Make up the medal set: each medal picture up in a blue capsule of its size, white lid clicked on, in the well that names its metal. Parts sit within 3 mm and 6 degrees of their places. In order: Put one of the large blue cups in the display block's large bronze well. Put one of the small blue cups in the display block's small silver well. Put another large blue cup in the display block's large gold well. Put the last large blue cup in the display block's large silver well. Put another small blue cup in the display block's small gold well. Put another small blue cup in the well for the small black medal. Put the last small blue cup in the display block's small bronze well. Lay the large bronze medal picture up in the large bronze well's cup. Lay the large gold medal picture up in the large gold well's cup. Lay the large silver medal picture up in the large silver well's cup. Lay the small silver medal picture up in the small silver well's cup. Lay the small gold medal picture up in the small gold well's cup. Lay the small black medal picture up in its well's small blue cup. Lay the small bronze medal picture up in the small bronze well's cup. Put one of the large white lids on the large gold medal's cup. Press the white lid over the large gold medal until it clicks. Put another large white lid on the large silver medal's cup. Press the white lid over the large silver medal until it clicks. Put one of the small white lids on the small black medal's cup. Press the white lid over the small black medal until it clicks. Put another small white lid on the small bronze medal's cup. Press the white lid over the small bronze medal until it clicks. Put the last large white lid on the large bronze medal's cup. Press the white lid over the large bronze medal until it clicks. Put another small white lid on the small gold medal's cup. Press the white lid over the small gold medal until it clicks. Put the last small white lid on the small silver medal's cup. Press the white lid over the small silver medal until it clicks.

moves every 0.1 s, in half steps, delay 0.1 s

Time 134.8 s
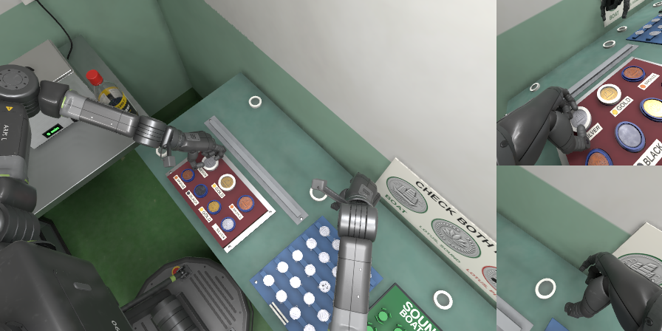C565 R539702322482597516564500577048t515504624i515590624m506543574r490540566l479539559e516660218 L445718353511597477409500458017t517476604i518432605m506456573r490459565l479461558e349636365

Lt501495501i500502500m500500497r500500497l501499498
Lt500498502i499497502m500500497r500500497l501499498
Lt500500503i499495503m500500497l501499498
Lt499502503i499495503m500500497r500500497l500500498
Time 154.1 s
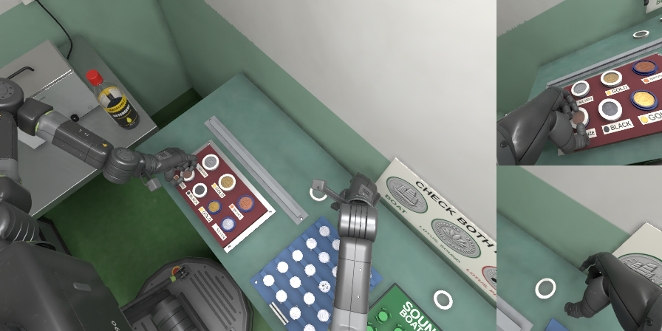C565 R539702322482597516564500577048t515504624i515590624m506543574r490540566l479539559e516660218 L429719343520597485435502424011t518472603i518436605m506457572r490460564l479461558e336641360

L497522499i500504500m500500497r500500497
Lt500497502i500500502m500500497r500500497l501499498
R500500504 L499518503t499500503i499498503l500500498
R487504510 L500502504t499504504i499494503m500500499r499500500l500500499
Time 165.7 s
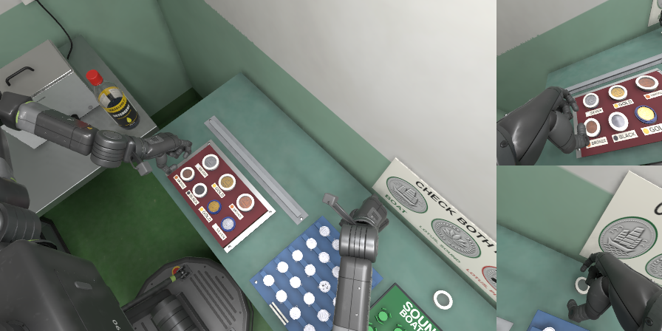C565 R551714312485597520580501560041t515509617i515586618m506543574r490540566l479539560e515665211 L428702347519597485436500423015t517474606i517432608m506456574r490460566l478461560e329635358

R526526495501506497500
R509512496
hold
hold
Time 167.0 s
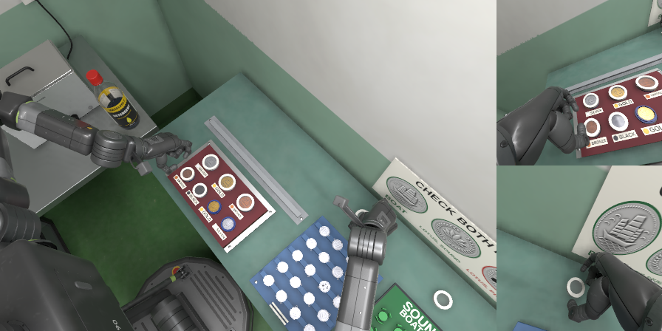C565 R554718311486597520582500557041t515509617i515586618m506543574r490540566l479539560e515667212 L428702347519597484436500423014t517474606i517432608m506456574r490460566l478461560e330635358

R499538498t500504493
R499530498t501505494i501496494
R499514498500500500500t501505496i501496497
Ri501496498
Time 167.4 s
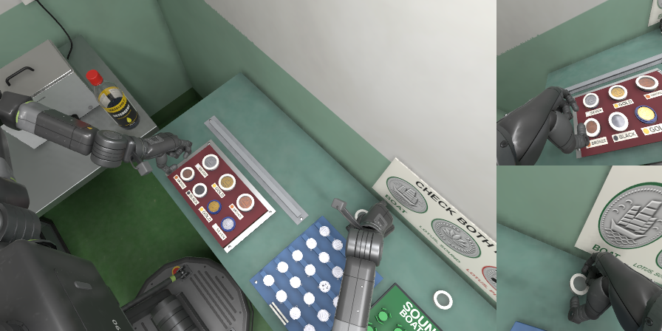C565 R554724311486597520582500557033t515514609i516579609m506543574r490540566l479539560e514668213 L428702347519597484436500423014t517474606i517432608m506456574r490460566l478461560e330635358

Rt500504499i500496500
Rt501505500i501495500
R499498498t501505500i501495500
Rt500500499i500499500
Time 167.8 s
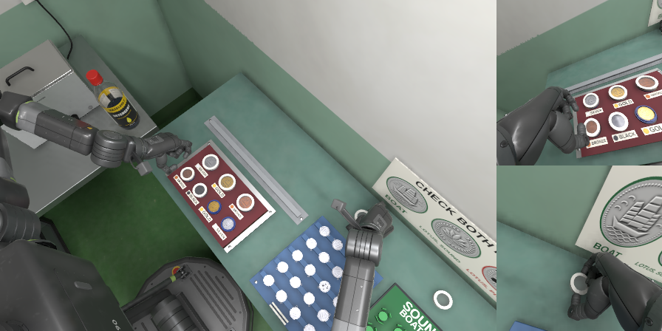C565 R554725311486597520582500557025t516519607i516574608m506543574r490540566l479539560e513668213 L428702347519597484436500423014t517474606i517432608m506456574r490460566l478461560e330635358

R499496498t500502499i500498499m500500498r500500498l500501498
R499490498m500500497r500500497l500500497
R499474498i500497499m500500497
R493456499500496500500m500500497r500500497l500500498
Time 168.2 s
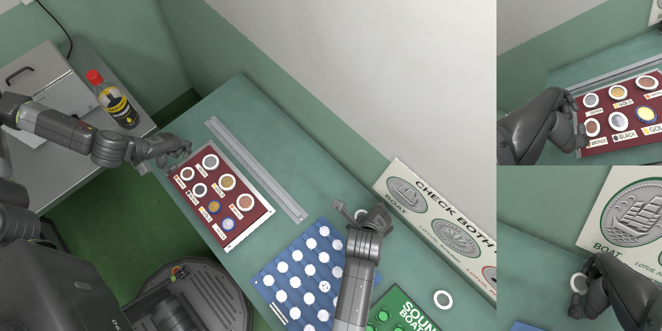C565 R554724311486597520582500557024t516519606i516574608m506543573r490540564l479539558e514668213 L428702347519597484436500423014t517474606i517432608m506456574r490460566l478461560e330635358

R465446500500490500500m500500497l501501498
R434442503500484500500m500500497r499501498
R407452506501480502500
R394460507500478500500r500501498l500501499
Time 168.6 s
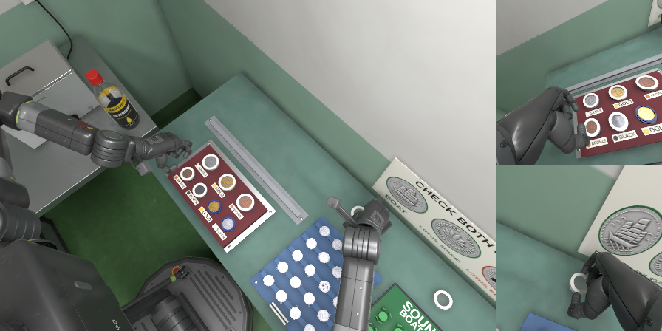C565 R548716312485597519579500562024t517520606i516574608m506543569r490541561l479540555e515666210 L428702347519597484436500423014t517474606i517432608m506456574r490460566l478461560e330635358

R385472507500478500500e503498488
R381478507500478500500e502500495
R379484507499478503500e500502500
R380486509501478502500
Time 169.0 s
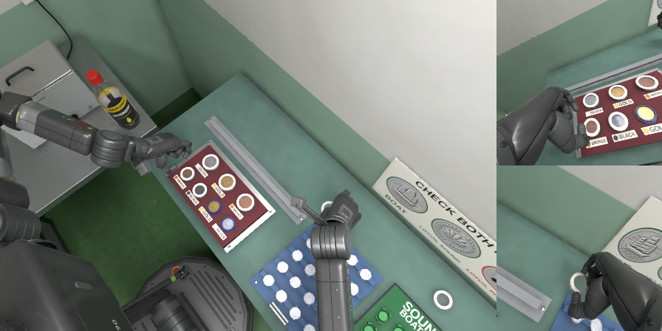C565 R524709313482597517568499574024t517520606i516574608m506543568r490541560l479541554e516666208 L428702347519597484436500423014t517474606i517432608m506456574r490460566l478461560e330635358

R379490507501478502500
R381492507500478500500
R381494508498478501500
R381496508500478500500
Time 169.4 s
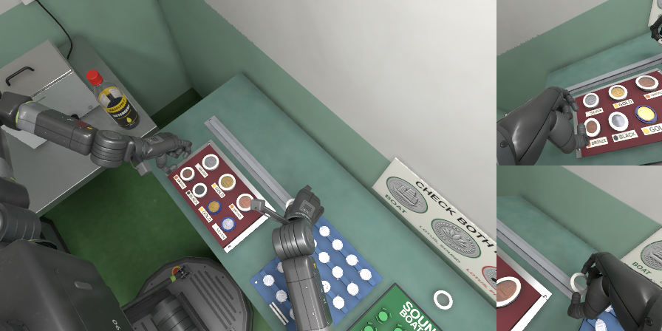C565 R500708315480597514556500583024t517520606i516574608m506543568r490541560l479541554e514668211 L428702347519597484436500423014t517474606i517432608m506456574r490460566l478461560e330635358

R381500508501478502500
R379502507501476502500e484514542
R381504508498476501500e482512547
R381506508500478500500e477514552
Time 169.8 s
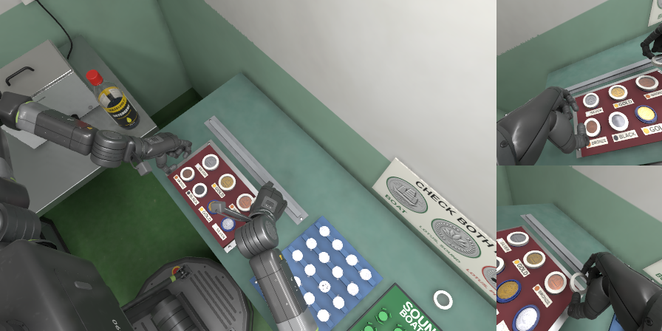C565 R477708317478597511543500590024t517520606i516574608m506543568r490541560l479541554e511671219 L428702347519597484436500423014t517474606i517432608m506456574r490460566l478461560e330635358

R383512508500478500500
R391516506500480500500
R412522504500482500500
R438526503501488502500
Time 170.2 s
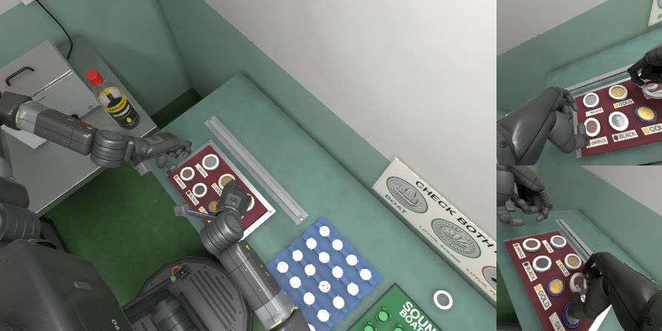C565 R458710319477597508532500595024t517520606i516574608m506543568r490541560l479541554e507675227 L428702347519597484436500423014t517474606i517432608m506456574r490460566l478461560e330635358

R468520501501492502500
hold
R499500498
hold
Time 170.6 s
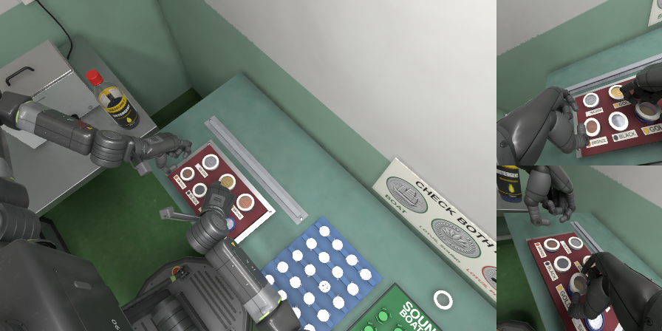C565 R449714319476597506526500597024t517520606i516574608m506543568r490541560l479541554e503678230 L428702347519597484436500423014t517474606i517432608m506456574r490460566l478461560e330635358

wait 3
R504498498
hold
hold
R501498497
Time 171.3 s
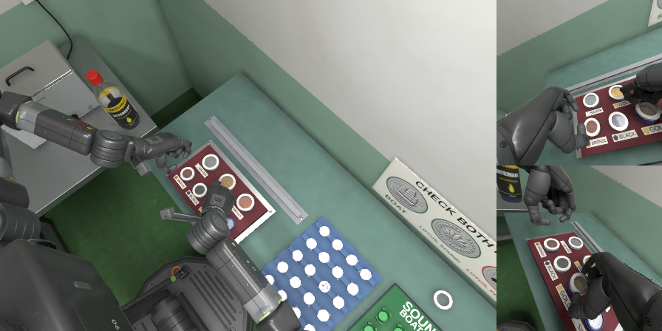C565 R449714319476597506526500597024t517520606i516574608m506543568r490541560l479541554e503678229 L428702347519597484436500423014t517474606i517432608m506456574r490460566l478461560e330635358

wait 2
R501510497
R501520497
R501524497
R502518499
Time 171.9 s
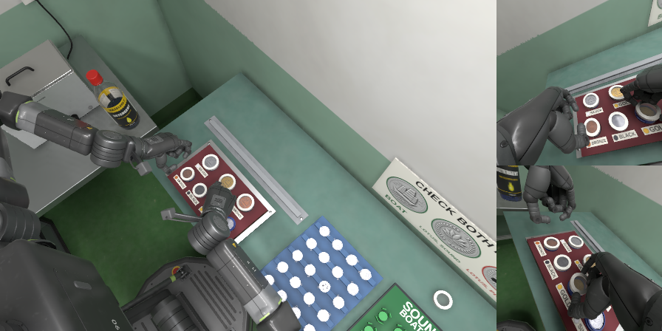C565 R449716319476597506526500597024t517520606i516574608m506543568r490541560l479541554e503679229 L428702347519597484436500423014t517474606i517432608m506456574r490460566l478461560e330635358

R502512499
R501508497
R501504497
hold
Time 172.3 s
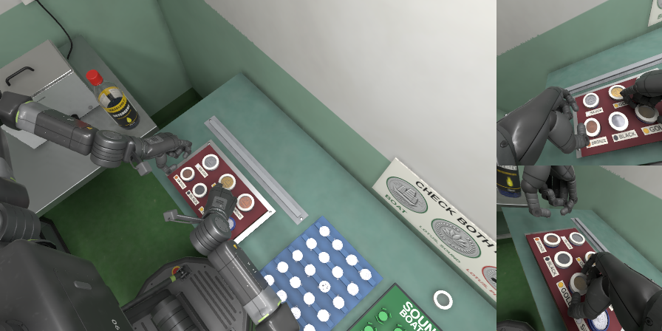C565 R450719319476597506526500597024t517520606i516574608m506543568r490541560l479541554e502680228 L428702347519597484436500423014t517474606i517432608m506456574r490460566l478461560e330635358

hold
hold
Rt499501500i500498500
R499500498t499500500i500499500
Rt499499500i500501500
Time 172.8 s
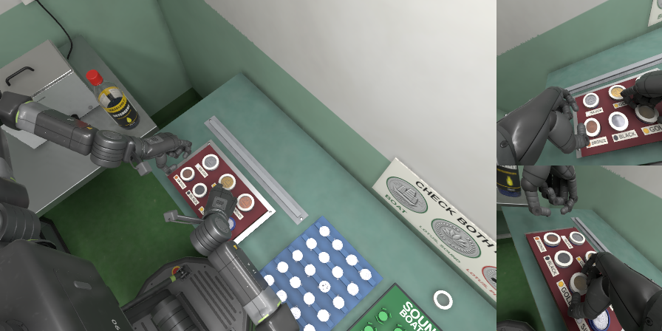C565 R450719319476597506526500597024t516520607i516574608m506543568r490541560l479541554e502680228 L428702347519597484436500423014t517474606i517432608m506456574r490460566l478461560e330635358

R499498498t499498500i500502500
R501488497t499498501i500502500
R501478497t501498501i500502500
R502480499t501499500m500500501r500500501l500500501
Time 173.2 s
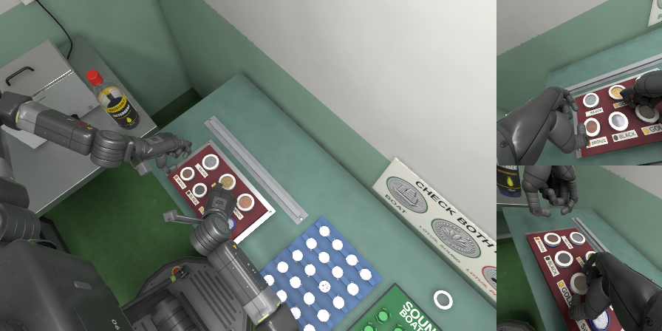C565 R449718319476597506526500597027t515518607i516576608m506543568r490541560l479541554e502680228 L428702347519597484436500423014t517474606i517432608m506456574r490460566l478461560e330635358

Rm500500503r500500502l500499502
Rm500500505l500498503
Rr500500502l500498503
Rm500500503r500500502
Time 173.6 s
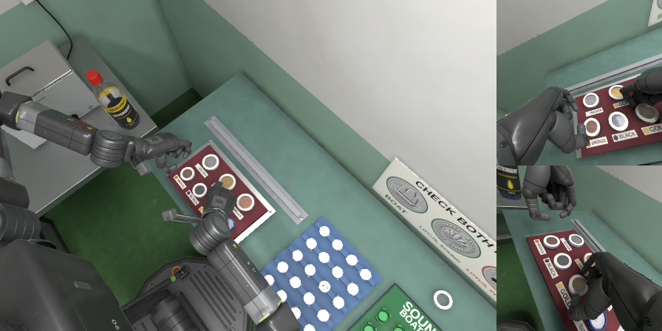C565 R450717319476597506526500597028t516517607i516577608m506543572r490541562l478539557e503679228 L428702347519597484436500423014t517474606i517432608m506456574r490460566l478461560e330635358

Rt500506500i500495500m500500502r500499504l500500502
R499496498
Ri501495500
Ri501495500
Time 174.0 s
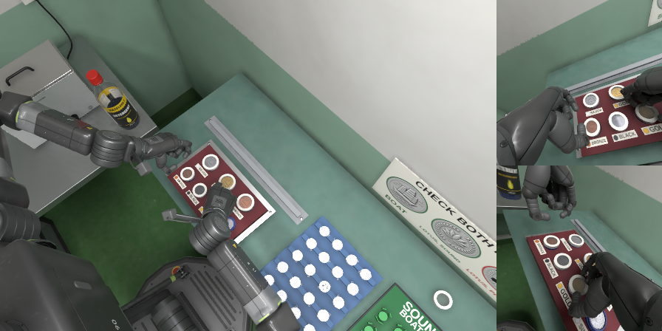C565 R449716319476597506526500597020t516522607i517572608m506543574r491540566l478539559e503679229 L428702347519597484436500423014t517474606i517432608m506456574r490460566l478461560e330635358

Ri501496500
Ri500497500
R501504497t501503500
R501514497t500502499i500497499
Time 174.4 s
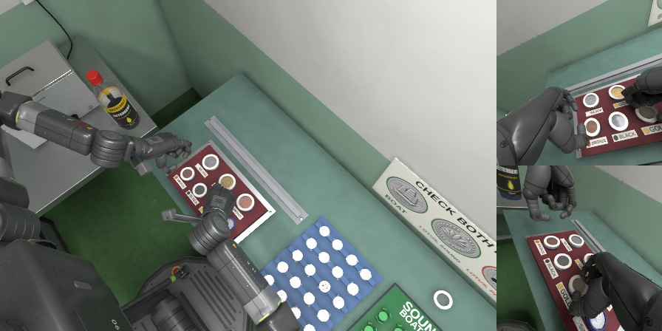C565 R449716319476597506526500597017t516523607i517568608m506543574r490540566l478539559e503679229 L428702347519597484436500423014t517474606i517432608m506456574r490460566l478461560e330635358

R500522496t501501500i500499500e498506496
R499526494499500498500t500501499i500498499e498506496
R501528493t500504499i500496499m500500497r500500498l501501498
R501528493t500507499i501493498r500500497
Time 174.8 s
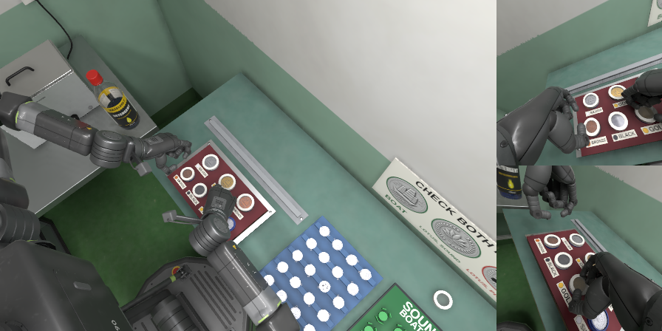C565 R449718319476597507525499597013t517526604i518566606m506543574r491540565l478539559e503679228 L428702346519597485436500423014t517474606i517432608m506456574r490460566l478461560e330635358

Rt500507500i501492499m500500497l501501497
Ri501495500m500500497r500500497
Rt500504502i500500502m500500497r499500497l500500498
R504518498498502501500t500502502i499502502l500500498
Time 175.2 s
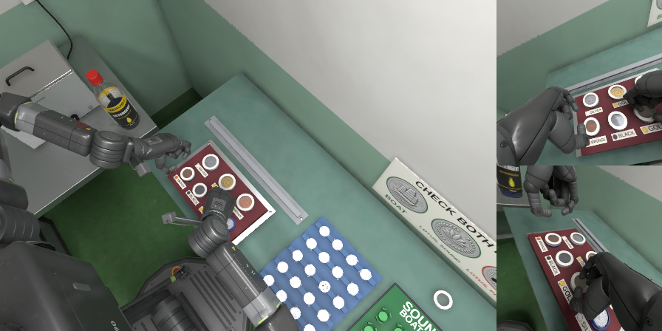C565 R449719318476597507525499597007t518530603i519560604m506543570r491540562l479540556e503680228 L428702346519597485436500423014t517474606i517432608m506456574r490460566l478461560e330635358

R503504503t499497506i498507506m501500500r499500500l501500500
R506486504t496489511i497513509m500500504r500500502l500500502
R510468502498502501500t498481512i497522512m500500506r500500504l500500503
R517458495500506500500t498478509i498520508r500500504l500500503
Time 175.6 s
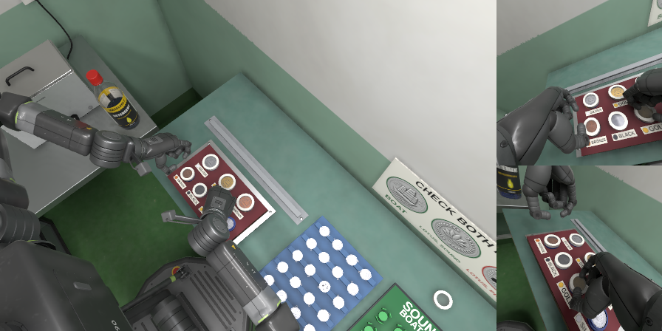C565 R450716319476597507526500597020t516523612i516573614m506543572r490540563l479540557e503679229 L428702347519597484436500423014t517474606i517432608m506456574r490460566l478461560e329635358

R546458480500514500500t498481505i499516505r500500502
R574460465500522500500t499493502i500505502r500500502e533474455
R601470456500528500500l500499501e538474433
R610476452500530500500t500502500i500498500e536476423
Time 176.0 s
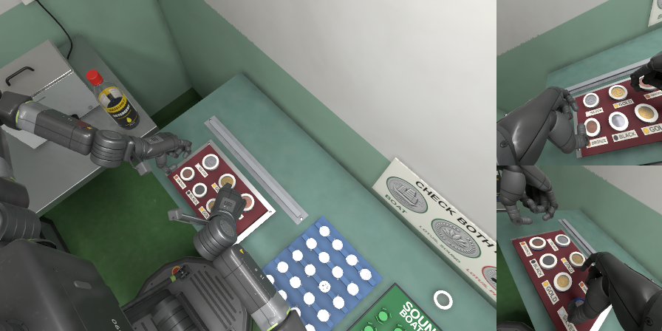C565 R462708314477597510538500592043t515507617i515587618m506543574r490540566l479540559e509674221 L428702347519597485436500423014t517474606i517432608m506456574r490460566l478461560e330635358

R614484450500530500500e530480419
R614488450500530500500e526480421
R615490449500530500500e520478421
R615492449500530500500e516478423
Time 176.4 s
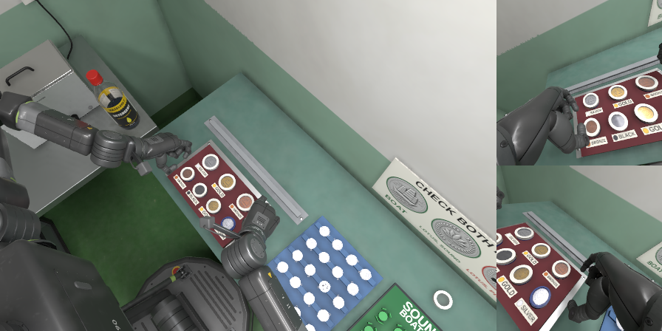C565 R484706305480597514556500583041t515508617i515586618m506543574r490540566l478539559e514670206 L428702347519597484436500423014t517474606i517432608m506456574r490460566l478461560e329635358

R615492449500530500500e512476427
R614496450500532500500e508478433
R614496452500532500500
R614498452500530500500
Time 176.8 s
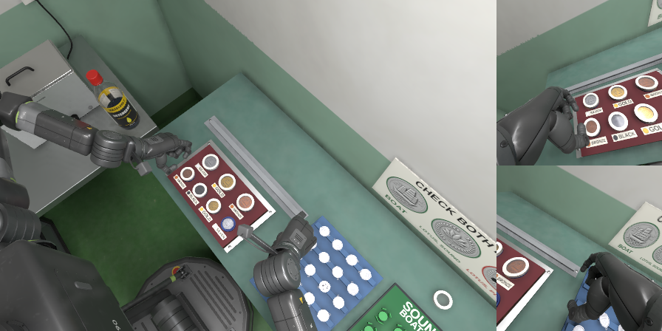C565 R506705295483597518572500569041t515508617i515586618m506543574r490540566l478539559e515666192 L428702347519597485436500423014t517474606i517432608m506456574r490460566l478461560e329635358

R614498452500530500500
R615500449499530498500
R614502450499532498500
R614502450500532500500e499480468
